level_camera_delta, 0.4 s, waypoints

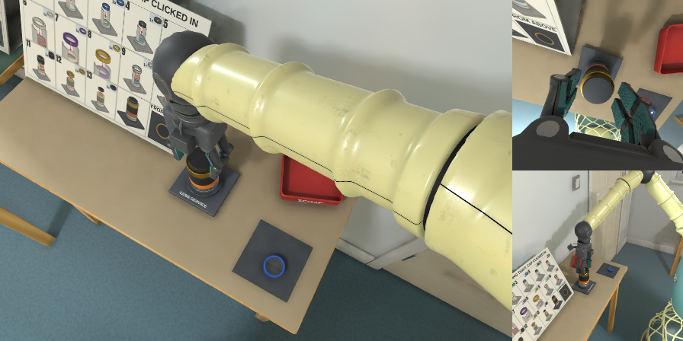R -53 591 292, 0 100 -1, 88 -1 -47, 62. Camera 1460, 7 91 41, 100 -8 0

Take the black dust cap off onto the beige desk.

R500502500500500500473
